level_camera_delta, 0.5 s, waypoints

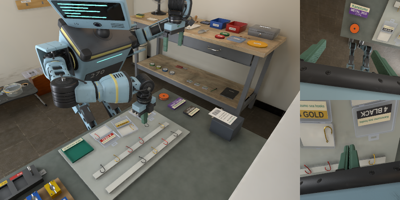R -13 641 738, 1 100 1, 66 -1 75, 1. L 128 370 1025, 0 100 0, -69 0 -72, 110. Base. Camera 687, 1 57 82, 100 -2 0

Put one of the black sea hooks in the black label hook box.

R440500606500487501499 L500500500 B500500500
